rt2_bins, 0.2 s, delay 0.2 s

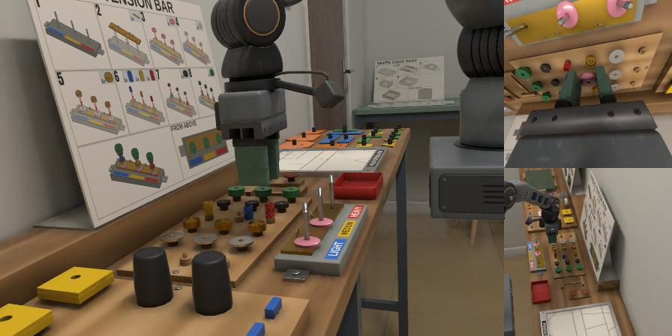R 383 364 82, 0 0 -100, 2 100 0, 29. Camera 182 906 202, 36 -91 -19, -93 -35 -8

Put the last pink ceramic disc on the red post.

0 107 106 128 128 128 128 204
